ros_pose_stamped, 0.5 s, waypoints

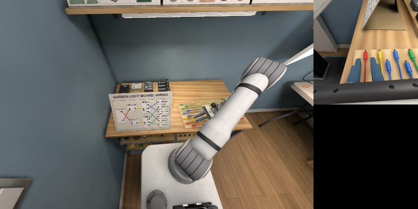R 360 -186 67, -10 83 -55, 99 13 2, 19. Base. Camera -3 144 772, 59 -4 -80, -7 -100 0
pose: {position: {x: 0.3601, y: -0.1860, z: 0.0670}, orientation: {x: -0.577, y: -0.664, z: -0.320, w: 0.352}}
gripper: {position: 0.0194}
base: {forward: 0.0000, left: 0.0000, turn_left: 0.000}

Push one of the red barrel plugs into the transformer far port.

pose: {position: {x: 0.3603, y: -0.1840, z: 0.0570}, orientation: {x: -0.591, y: -0.645, z: -0.327, w: 0.358}}
